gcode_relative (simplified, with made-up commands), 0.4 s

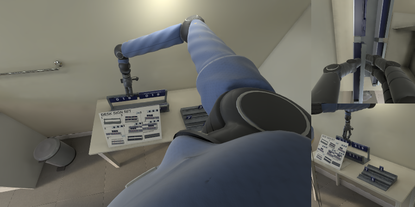R 778 -346 200, -4 5 -100, -85 53 6, 6, tips 0 -15 175, 15 13 178, -15 14 178. Base. Head -41 52. Camera 115 -57 953, 46 -40 -79, -65 -76 0

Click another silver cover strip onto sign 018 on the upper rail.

G91 G1 X-0.1 Y0.2 Z-7.6 A0.0 B0.0 C0.0 S0.0
